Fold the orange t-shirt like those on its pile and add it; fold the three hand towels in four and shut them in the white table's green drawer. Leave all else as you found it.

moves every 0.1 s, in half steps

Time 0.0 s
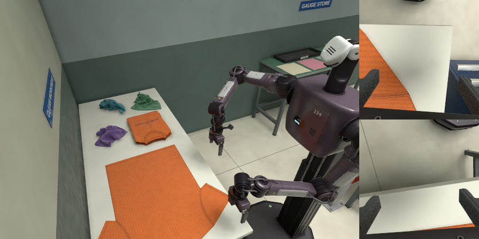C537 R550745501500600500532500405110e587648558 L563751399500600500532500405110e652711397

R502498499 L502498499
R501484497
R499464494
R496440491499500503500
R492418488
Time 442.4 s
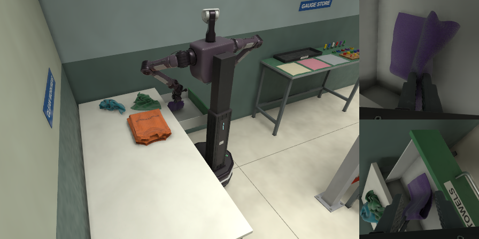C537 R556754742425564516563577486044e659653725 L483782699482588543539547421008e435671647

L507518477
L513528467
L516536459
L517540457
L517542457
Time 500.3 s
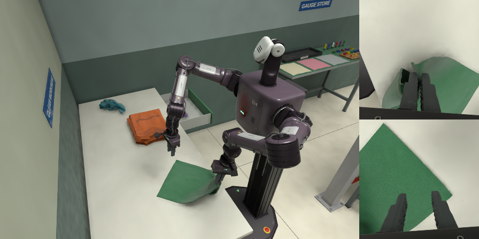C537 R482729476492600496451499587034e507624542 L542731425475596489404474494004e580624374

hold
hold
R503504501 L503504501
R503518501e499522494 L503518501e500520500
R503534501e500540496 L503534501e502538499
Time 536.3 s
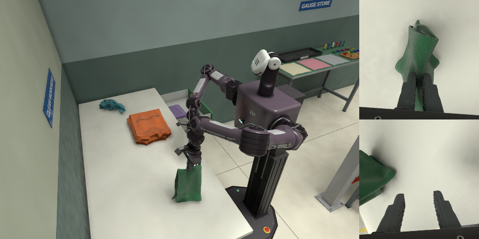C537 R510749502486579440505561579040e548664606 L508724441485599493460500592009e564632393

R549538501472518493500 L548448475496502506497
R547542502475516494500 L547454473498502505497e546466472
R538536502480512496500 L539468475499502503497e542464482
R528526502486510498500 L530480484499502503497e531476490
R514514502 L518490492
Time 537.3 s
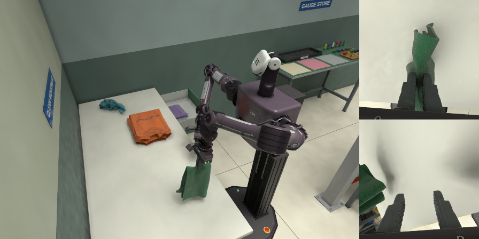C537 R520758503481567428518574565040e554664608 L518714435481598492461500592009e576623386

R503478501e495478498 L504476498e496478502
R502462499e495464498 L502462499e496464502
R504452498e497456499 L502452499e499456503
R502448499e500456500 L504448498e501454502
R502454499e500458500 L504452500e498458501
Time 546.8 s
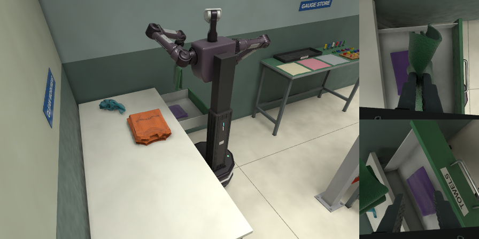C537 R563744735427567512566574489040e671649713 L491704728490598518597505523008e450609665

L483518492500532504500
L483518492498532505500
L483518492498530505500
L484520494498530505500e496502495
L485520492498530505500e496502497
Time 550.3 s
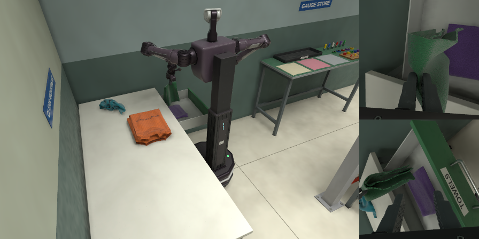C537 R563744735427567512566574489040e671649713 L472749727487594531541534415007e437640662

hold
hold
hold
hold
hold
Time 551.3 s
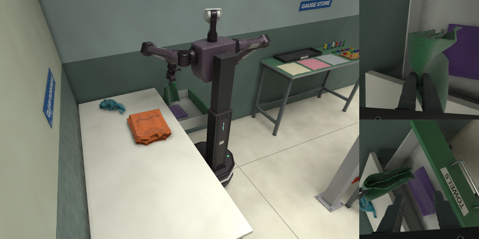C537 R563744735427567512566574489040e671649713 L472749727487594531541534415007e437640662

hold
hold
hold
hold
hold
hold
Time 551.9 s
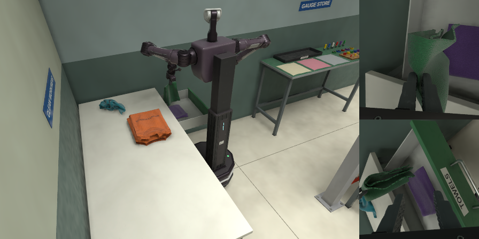C537 R563744735427567512566574489040e671649713 L472749727487594531541534415007e437640662

hold
hold
hold
hold
L501510497505500502500e496520495
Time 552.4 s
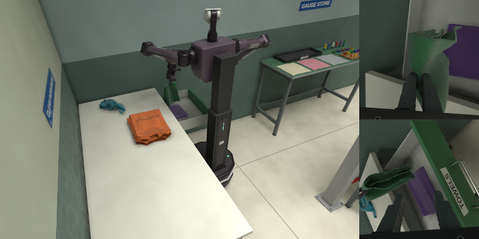C537 R563744735427567512566574489040e671649713 L472749727487594531541534415007e437640662

L502524495508500503500e490540489
L505536487511502504500e491544485
L508540479513502505500e491544480
L514534465511500506500e488544475
L518526454509500505500e492530477
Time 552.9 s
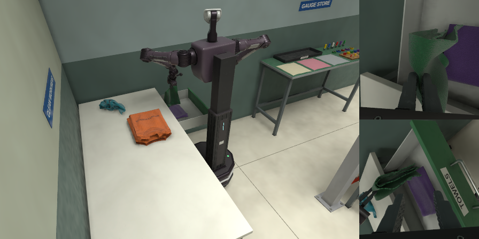C537 R563744735427567512566574489040e671649713 L474758723483590540539543419007e434652657

L521522450e491524476
L519524451505500502500e491534467
L518528454e491536467
L518530454e495538465
L517532457e499532474
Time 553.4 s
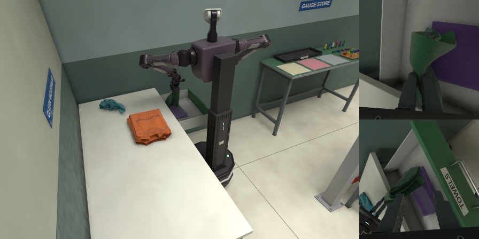C537 R563744735427567512566574489040e671649713 L479764712482589543539546420007e433661648

L516534459
L513528467
L509520476
L503510488
L502504495
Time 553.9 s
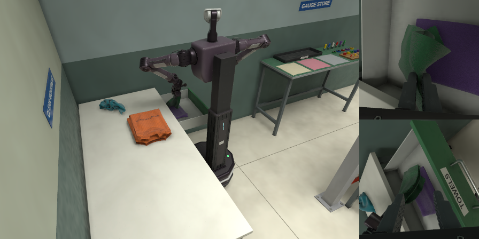C537 R563744735427567512566574489040e671649713 L482772703482589543539546420007e433664647

L501500497
hold
hold
hold
L500498500503500501500
hold
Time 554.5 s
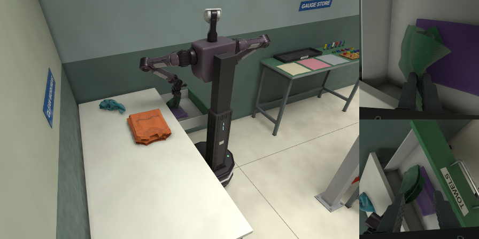C537 R563744735427567512566574489040e671649713 L482772703482588543539547421007e433665647

L500498500
hold
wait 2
L496488506499500498500
L494476516497500499500
L490464527495502498500
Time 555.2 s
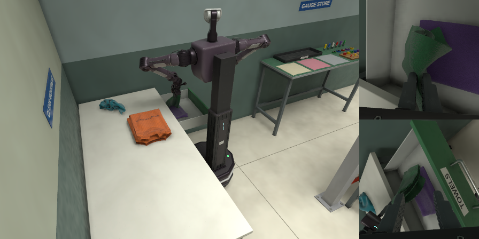C537 R563744735427567512566574489040e671649713 L481769706483589542539545420007e433664646

L488452532492502497500
L490444527489500496500
L494440516487500495500
L499438503484500494500
L506438489481500491500
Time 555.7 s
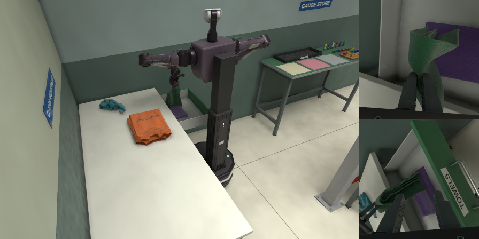C537 R563744735427567512566574489040e671649713 L480753711488594531541533415007e432657649

L510448473475500490500
L513460463471500489500
L521478450470500488500
L525494440470500488500e504488514
L528502432473500489500
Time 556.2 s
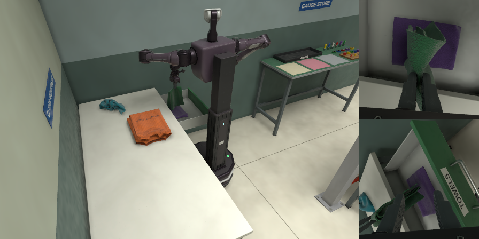C537 R563744735427567512566574489040e671649713 L484746699498600505543506410007e432651651

L529502431475500490500e502490508
L529502429478500490500e501486506
L528502432481500493500e503496505
L528502432483500492500e501506497
L527502434483502492500e498504496
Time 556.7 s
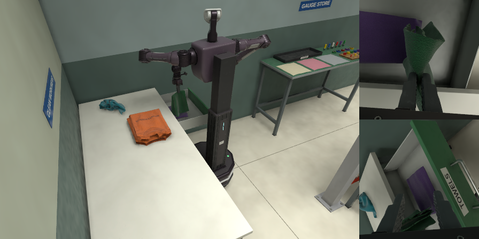C537 R563744735427567512566574489040e671649713 L492747680505599487543486411007e432650651

L521502446486500493500e498504496
L514502460489500496500e500506500
L508500479e500506500
L505498491497500499500
hold
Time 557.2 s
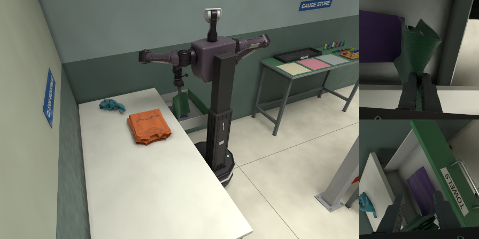C537 R563744735427567512566574489040e671649713 L495747673508598481543480412007e432652651

L499500498499500498500
hold
hold
hold
hold
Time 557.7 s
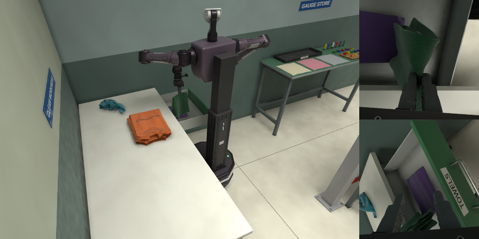C537 R563744735427567512566574489040e671649713 L495747674508598481542479412007e432652651

hold
hold
L501512497497500499500
L501526497495500498500
L497540499492500497500
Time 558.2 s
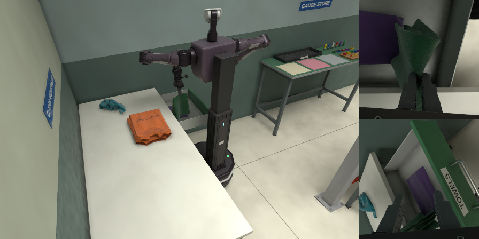C537 R563744735427567512566574489040e671649713 L495750674509597479542477412007e433653652

L495550504489500496500
L491544519492500497500
L484532536495500498500
L479526545496500497500
L480526547496500497500
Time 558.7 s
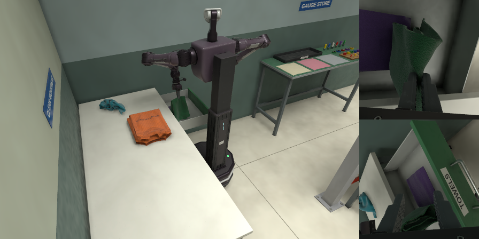C537 R563744735427567512566574489040e671649713 L492761681511596473542471414007e436658658

L481526544
L481528544497500499500
L480532542
L481536540
L481538540
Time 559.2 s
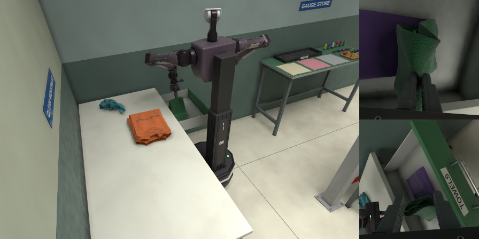C537 R563744735427567512566574489040e671649713 L486771695512595471541468415007e441662666

L483536539
L485530529
L490520520
L495510509
hold
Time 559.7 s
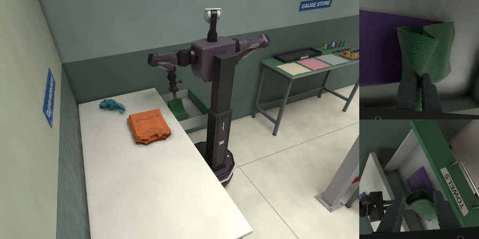C537 R563744735427567512566574489040e671649713 L484777701512595471541468415007e445666671

hold
hold
hold
hold
L493502510
L488508521
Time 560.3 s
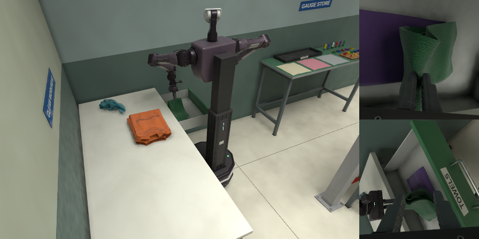C537 R563744735427567512566574489040e671649713 L483778703512595471542469415007e446666672

L485514534
L481518544502502499500
L478522548
L479526545
L482532542503500501500
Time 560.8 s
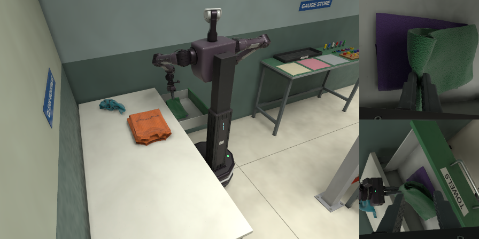C537 R563744735427567512566574489040e671649713 L478785715512595471541469414007e453670679

L483536539
L482538537
L483542534503500501500
L485546529504500503500
L488548526506500504500
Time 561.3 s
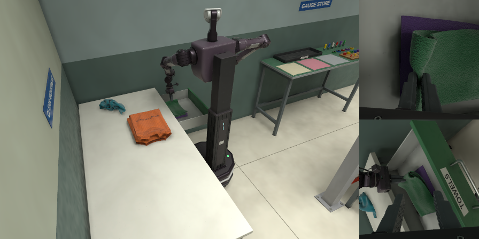C537 R563744735427567512566574489040e671649713 L473797725511596473541471414007e469679687

L492538517
L495528509505500502500e538524502
L497514504e515510499
Le506504499
hold
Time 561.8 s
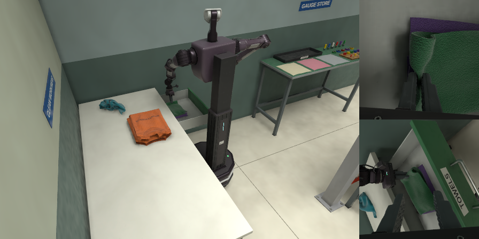C537 R563744735427567512566574489040e671649713 L473802727510596476542474413007e478685688

L498498496503500501500
hold
hold
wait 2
L500498496
L499498494
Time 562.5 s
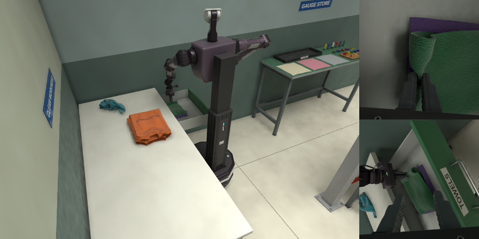C537 R563744735427567512566574489040e671649713 L472802727510597477542475413007e477684688

hold
hold
hold
hold
L501498497500500500526
hold
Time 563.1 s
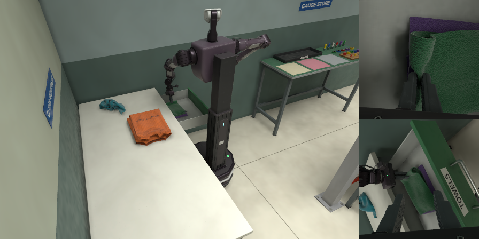C537 R563744735427567512566574489040e671649713 L472802727510597476542474413007e476684688

hold
hold
hold
hold
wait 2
L494496507506500504500
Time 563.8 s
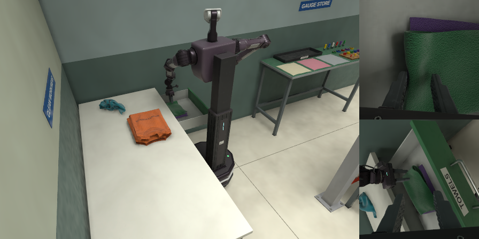C537 R563744735427567512566574489040e671649713 L472802727510597477542475413033e477684688

L491492518513500505500
L489480523521500508500
L486464526525500510500
L490442522525498510500e423454468
L498426510521498508500
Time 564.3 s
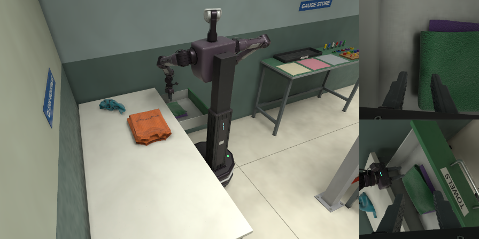C537 R563744735427567512566574489040e671649713 L469795734502600495543495410033e460675682

L508422489512494503500
L521428470503492501500
L528432460500492500500
L530436460499492498500
L531438457499492498500
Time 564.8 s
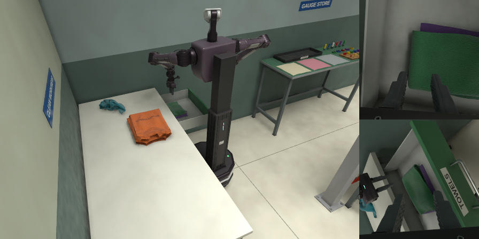C537 R563744735427567512566574489040e671649713 L474777729500600501549501413033e446663673

L532438456497492499500
L534438460498492501500
L538440462500492500500
L545442464499492498500
L548444466499492498500
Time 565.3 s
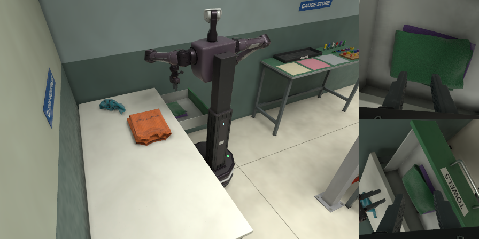C537 R563744735427567512566574489040e671649713 L483760718500600501555501417033e440656667

L552446469498492501500
L553450473498492501500
L548462480e510472522
L534474484499496498500e512468521
L515486491e508480512
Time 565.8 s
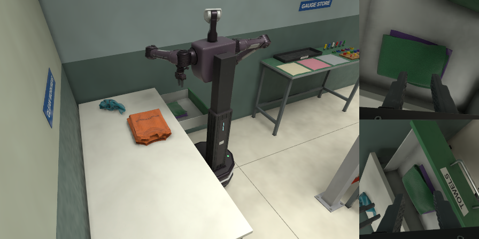C537 R563744735427567512566574489040e671649713 L497746711500600500561500421033e442650671

L505496496
hold
hold
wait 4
L499500498
hold
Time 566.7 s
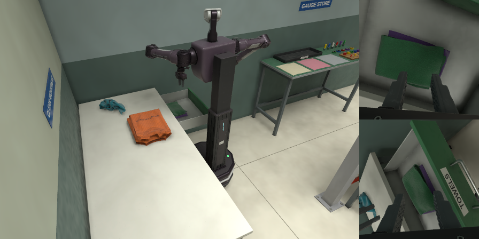C537 R563744735427567512566574489040e671649713 L498746711500600500561500421033e443649672

hold
L481494493
L456488487
L431484479500498500500
L413482475
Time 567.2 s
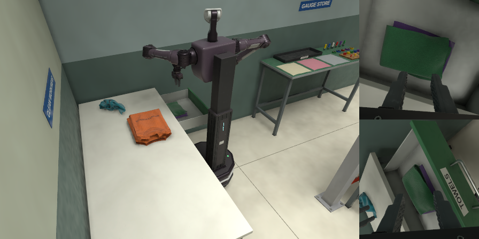C537 R563744735427567512566574489040e671649713 L487744709500600500562500421033e438647664

L408480473500498500500
L408482473500498500500
L408484474501498502500
L408484473501498502500
L407486471500498500500
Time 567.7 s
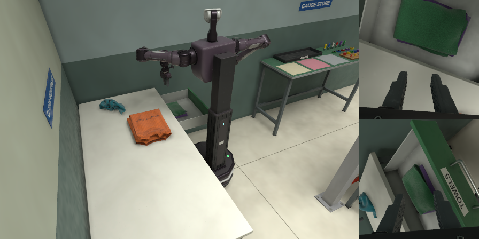C537 R563744735427567512566574489040e671649713 L461739702500600500563500422033e430644642

L406488469500496500500e493488437
L407490471e495492443
L407492471e498500448
L408496468500498500500
L408498468
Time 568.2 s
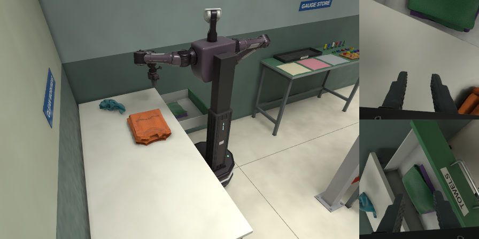C537 R563744735427567512566574489040e671649713 L435737694500600501565500424033e429643625

L409500465499498503500
L409500465
L410500467500498500500
L410500467
L409502465501498502500
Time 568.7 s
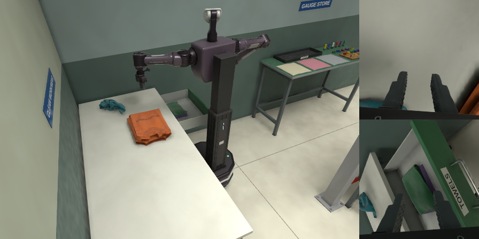C537 R563744735427567512566574489040e671649713 L410738685500600500566500425033e429645618

L408502464
L410504463500498500500e500496513
L415506465498498501500
L432504472499498503500
L453504480
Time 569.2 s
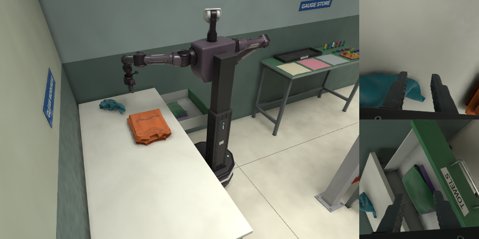C537 R563744735427567512566574489040e671649713 L388739676500600500567500426033e429645620

L476502487
hold
hold
hold
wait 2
L503498501
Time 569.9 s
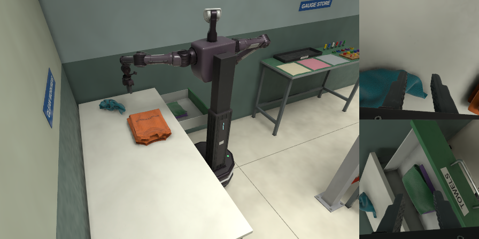C537 R563744735427567512566574489040e671649713 L386740675500600500567500426033e429645621

hold
hold
hold
L492508488500494500500
L481520474500488500500
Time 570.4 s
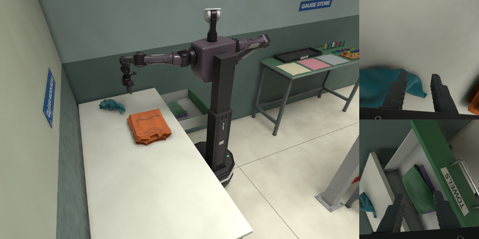C537 R563744735427567512566574489040e671649713 L384741674500600500570500428033e429645621

L468534460500484500500
L459544451502480499500
L455546446500478500500
L456544448501478502500
L465536459501482502500
